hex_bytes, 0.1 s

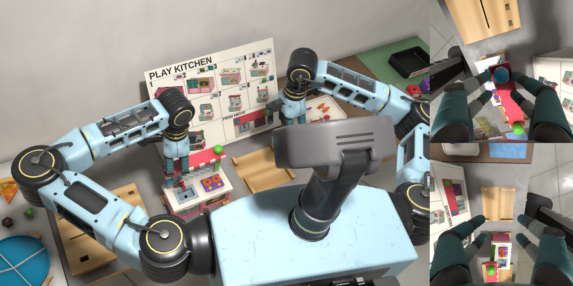R 251 889 731, 0 100 -1, 46 -1 -89, 51, tips 19 -34 130, 19 34 131, -19 34 131, -19 -34 131. L -35 924 619, 0 100 0, -16 0 99, 32, tips 19 24 131, 19 -24 131, -19 -24 131, -19 24 131. Base. Camera 1109, 6 80 60, 100 -7 0

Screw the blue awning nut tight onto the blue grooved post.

80080080080080080088E80080080080080080080080080080080080080C8308007FF7FE565B7B800800800800800800800800800800800800800800800
